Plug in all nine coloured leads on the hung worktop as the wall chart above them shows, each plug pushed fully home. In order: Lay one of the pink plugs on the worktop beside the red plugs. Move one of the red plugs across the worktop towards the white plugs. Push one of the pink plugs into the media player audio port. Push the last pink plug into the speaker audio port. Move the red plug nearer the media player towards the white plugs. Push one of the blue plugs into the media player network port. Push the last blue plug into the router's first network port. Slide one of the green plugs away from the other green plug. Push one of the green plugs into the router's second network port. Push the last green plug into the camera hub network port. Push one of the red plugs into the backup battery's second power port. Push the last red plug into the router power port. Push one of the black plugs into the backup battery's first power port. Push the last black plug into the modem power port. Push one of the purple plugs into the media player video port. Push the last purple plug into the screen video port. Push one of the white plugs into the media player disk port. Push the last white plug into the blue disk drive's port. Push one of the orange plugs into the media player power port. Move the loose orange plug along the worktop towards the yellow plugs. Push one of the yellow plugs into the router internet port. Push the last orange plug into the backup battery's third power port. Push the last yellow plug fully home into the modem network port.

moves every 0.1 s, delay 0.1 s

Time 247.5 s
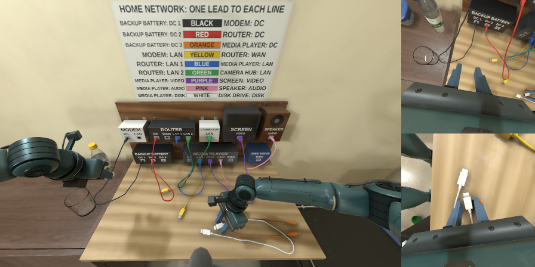C535 R518648307470595488464500593027e602574288 L421597324499587549600500501030e368541245 E500534

hold
hold
R500501500500500500490
R500501501500500500490
R500501500500500500490
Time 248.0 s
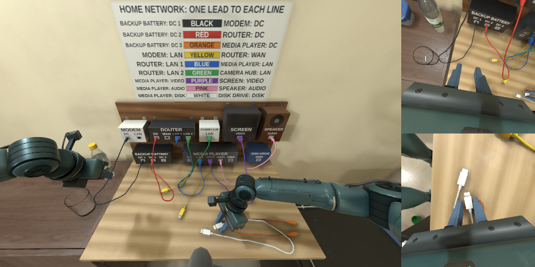C535 R518648307470595488464500593019e602574288 L421597325499587549600500501030e368541245 E500534

R500501500500500500483
hold
hold
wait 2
R500495500
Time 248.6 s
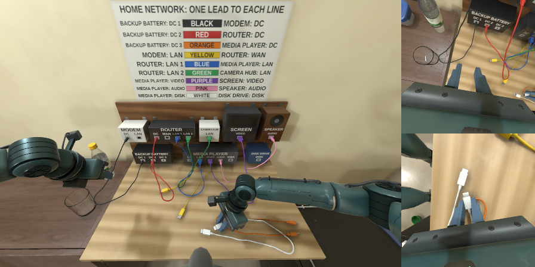C535 R518648307470595488464500593015e602574288 L421597325499587549600500501030e368541245 E500534

R500488501500501500500
R502479506500505499500
R504474511500510499500
R505479514500515499500
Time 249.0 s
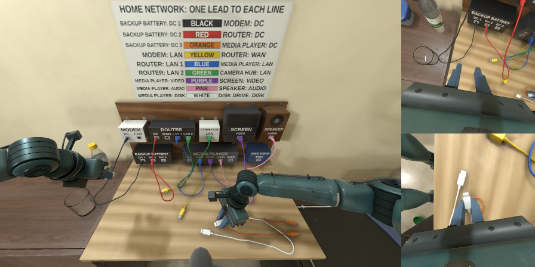C535 R519642309470595490469500595015e603572289 L421597325499587549600500501030e368541245 E500534

R506486515501518499500
R508492515500519498500
R508495514500519497500
R508497514500519497500
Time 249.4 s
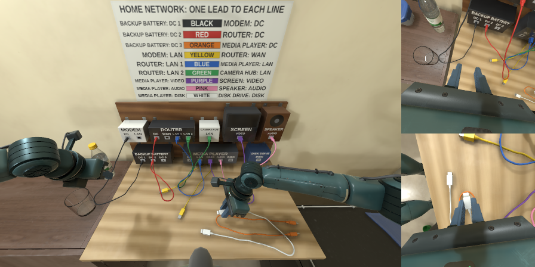C535 R522636315471596498495501600015e606569288 L421597325499587549600500501030e368541245 E500534

R508498514500518497500
R508498514500518498500
R508498513500519498500
R508498513500519499500e501497500
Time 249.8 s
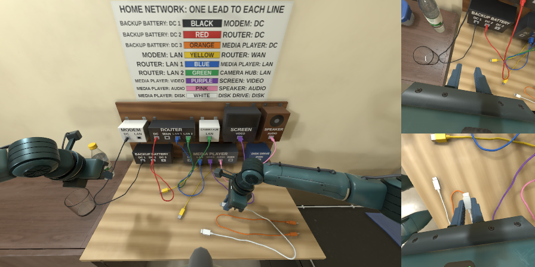C535 R525635321475597505522500598015e606569288 L421597325499587549600500501030e368541245 E500534

R508499513500519499500
R508499514500519500500
R508498513500519501500
R508498513501519501500
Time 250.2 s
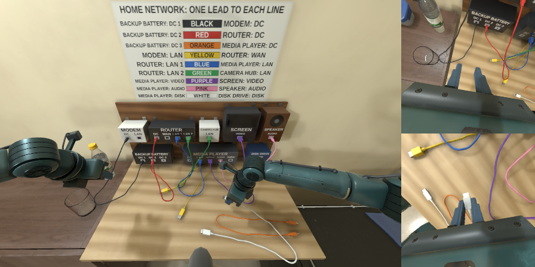C535 R528635327478597512548500588015e607569288 L421597325499587549600500501030e368541245 E500534

R508498514502518501500
R508498514502518502500
R508498514503519503500
R507498513504519503500
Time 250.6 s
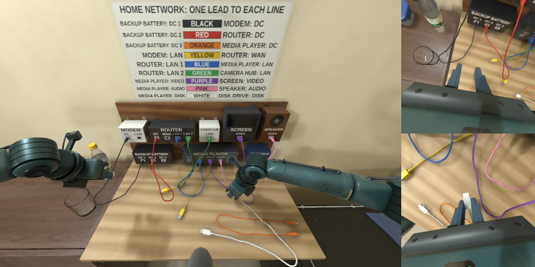C535 R532634332480596520570500571015e608569286 L421597325499587549600500501030e368541245 E500534

R507498514504518503500
R507499515504517503500
R508499516505518503500
R508499518505518503500e500501500
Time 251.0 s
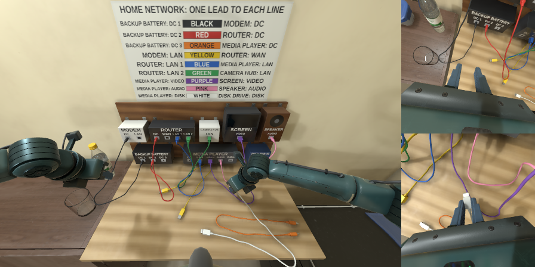C535 R535633339483594530587500550015e609571285 L421597325499587549600500501030e368541245 E500534

R508499521506518502500
R507500527506517502500
R507502533506517502500
R506505540506516501500
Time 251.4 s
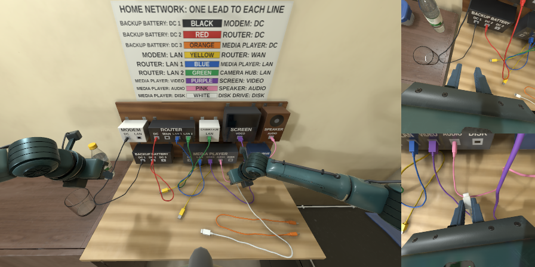C535 R538633349489590542597500526015e607572285 L421596325499587549600500501030e368541245 E500534

R506507545506514501500
R504508542505512500500
R502508533504509500500
R501507522503506500500e485502509
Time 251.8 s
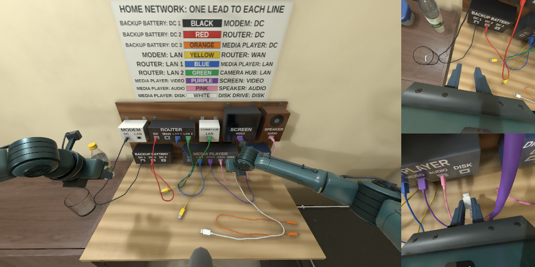C535 R540636366497587549600500506015e599576290 L421597324499587549600500501030e368541245 E500534

R501506514502504500500
R500503508
hold
hold
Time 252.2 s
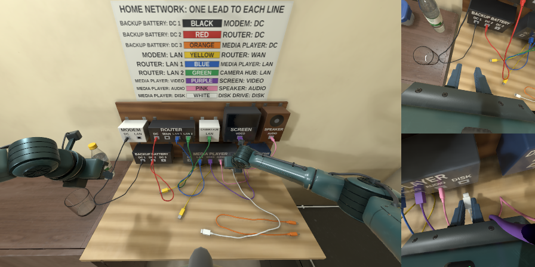C535 R540638372500586552600500501015e594576293 L421597325499587549600500501030e368541245 E500534

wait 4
R500500501
R500499503
R500499505
R500499506
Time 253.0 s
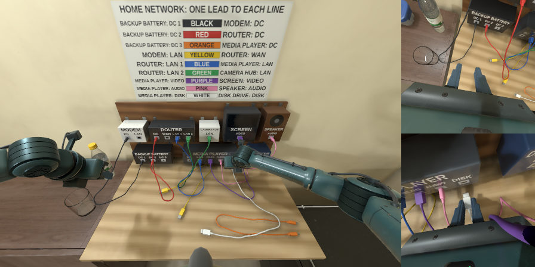C535 R540638372500586552600500501015e594576293 L421597325499587549600500501030e368541245 E500534

R500499506
R500499505
R500500505
R500500505
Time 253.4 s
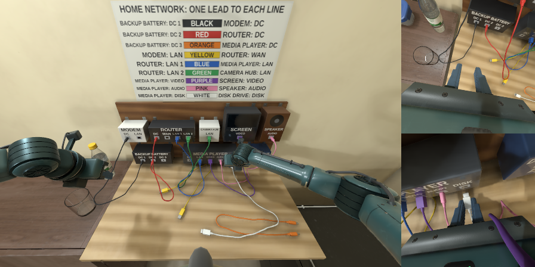C535 R540638375500586552600500501015e592576294 L421597325499587549600500501030e368541245 E500534

R500500506
R500500506
R500500505
R500500505
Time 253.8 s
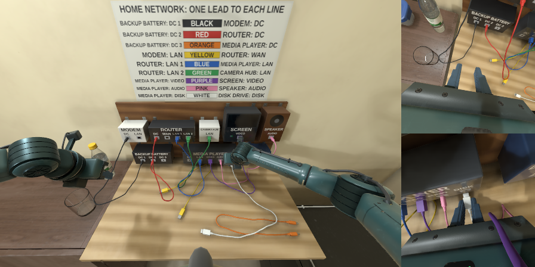C535 R540638377500586552600500501015e591576295 L421597325499587549600500501030e368541245 E500534

R500499506
R500499506
R501499507
R501500509
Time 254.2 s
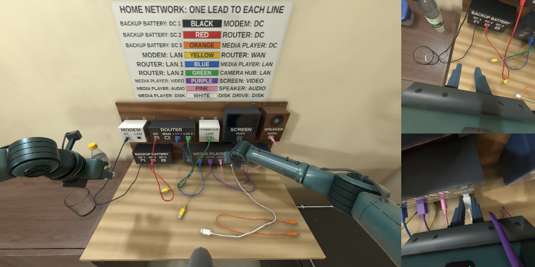C535 R540638379500586551600500501015e589576296 L421596325499587549600500501030e368541246 E500534

R501500511
R501500513
R500502502500500500500
R500501502501500500500
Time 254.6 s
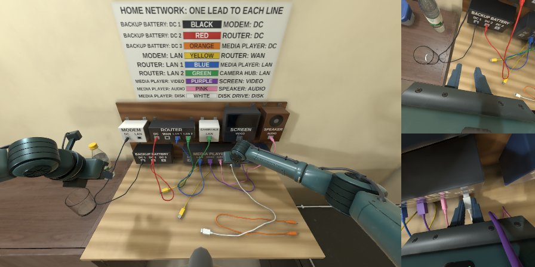C535 R540638379500587550600500502015e588576297 L421596325499587550600500501030e368541246 E500534

hold
hold
hold
hold
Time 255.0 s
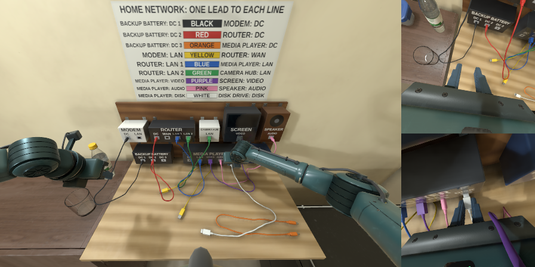C535 R540638379500587550600499502015e589576296 L421596325499587549600500501030e368541246 E500534

R501499502
R501498503503500501500
R501499505504500500500
R501499506505500500500
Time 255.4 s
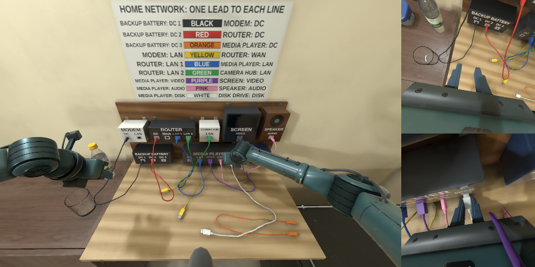C535 R540638378499586552600500502015e590576295 L421596325499587549600500501030e368541245 E500534

R501499506505501500500
R501499507505501500500
R501499508504500500500
hold
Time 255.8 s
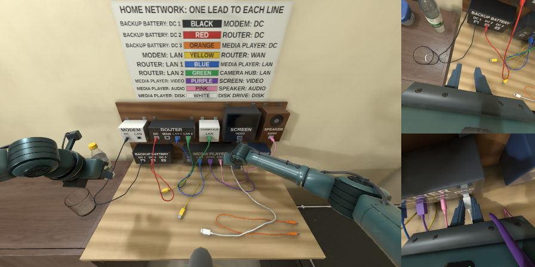C535 R540639379500583555600500501015e590577295 L421596325499587549600500501030e368541246 E500534

R501498509503500500500
hold
hold
hold
R501498510499500500500
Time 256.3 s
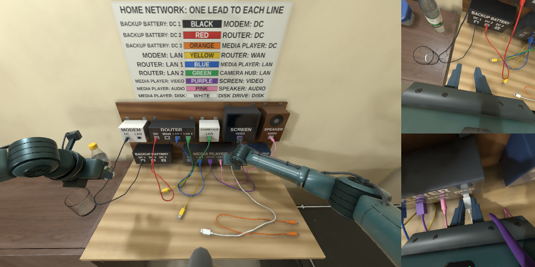C535 R540639379500583556600499502015e590578295 L421596325499587549600500501030e368541246 E500534

R501497511496500500500
R501497512496500501500
R501497513497501501500
R501497513498501500500
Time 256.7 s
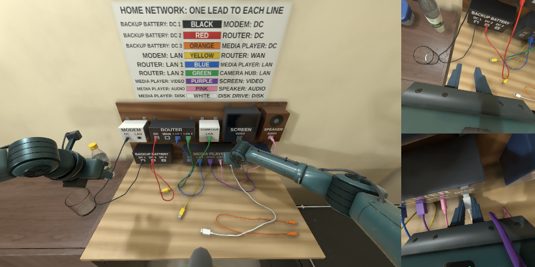C535 R540639379499587550600500502015e588576297 L421596325499587550600500501030e368541246 E500534

R501497514499500500500
R501497514500500500500
hold
hold
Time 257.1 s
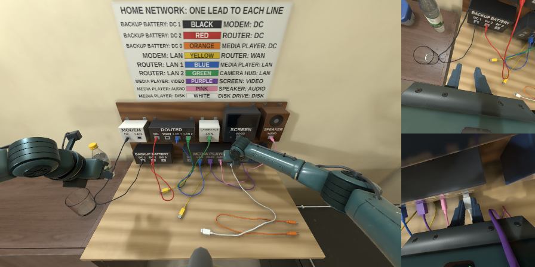C535 R540638379500590544600500502015e586575298 L421596325499587550600500501030e368541246 E500534

R501497512
R501497508
R501497504
R501497500
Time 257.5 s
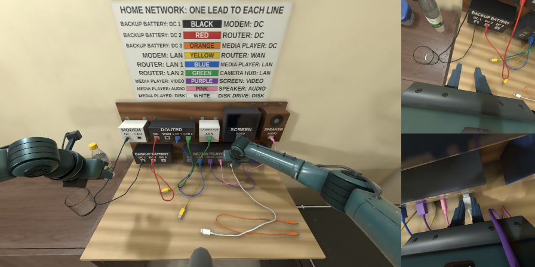C535 R540638379500590544600499502015e587575298 L421596325499587549600500501030e368541246 E500534

R501497497
R500499495
R500501495
hold
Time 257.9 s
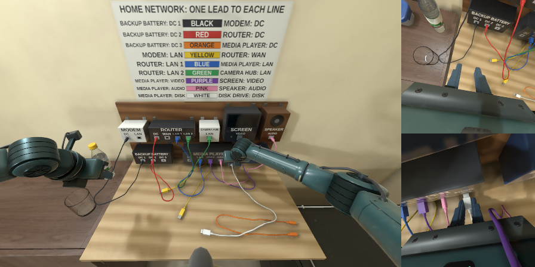C535 R540637377500588547600500501015e589576296 L421596325499587549600500501030e368541245 E500534

hold
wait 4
R500500499
R500500498502500500500
R500500500
